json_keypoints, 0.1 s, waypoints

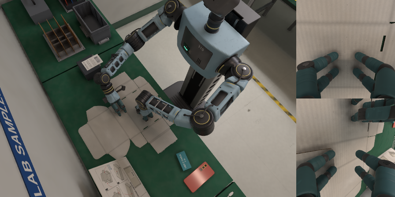R 561 -30 50, -3 66 -75, -3 75 66, 39, tips 19 -28 131, 19 27 131, -19 27 131, -19 -27 131. L 451 52 16, 0 1 -100, -4 100 1, 31, tips 18 25 130, 19 -22 129, -19 -22 129, -19 23 130. Base. Camera 663 366 1102, -24 -32 -91, -83 56 2
{"right": {"points": [564.5, -109.3, 139.7, 562.0, -51.5, 30.6, 560.3, -7.8, 69.5], "thumb": [18.6, -27.7, 131.1], "index": [18.6, 27.0, 130.9], "middle": [-18.6, 27.0, 130.9], "ring": [-18.6, -26.9, 130.8]}, "left": {"points": [450.6, 51.7, 136.2, 449.7, 77.6, 16.4, 451.7, 27.2, 16.1], "thumb": [18.4, 25.1, 129.8], "index": [18.6, -21.7, 129.4], "middle": [-18.6, -21.8, 129.4], "ring": [-18.6, 23.0, 129.7]}, "base": [0.0, 0.0, 0.000]}

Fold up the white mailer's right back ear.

{"right": {"points": [565.1, -108.4, 135.2, 562.8, -51.3, 25.4, 561.0, -6.1, 65.6], "thumb": [18.7, -29.5, 131.5], "index": [18.6, 27.4, 131.0], "middle": [-18.6, 27.3, 131.0], "ring": [-18.6, -28.5, 131.3]}, "left": {"points": [450.3, 51.8, 129.6, 449.1, 81.6, 9.7, 451.5, 23.2, 9.4], "thumb": [18.4, 26.5, 130.8], "index": [18.6, -27.4, 131.2], "middle": [-18.6, -26.0, 130.2], "ring": [-18.6, 25.4, 130.4]}, "base": [-0.1, -0.1, 0.000]}
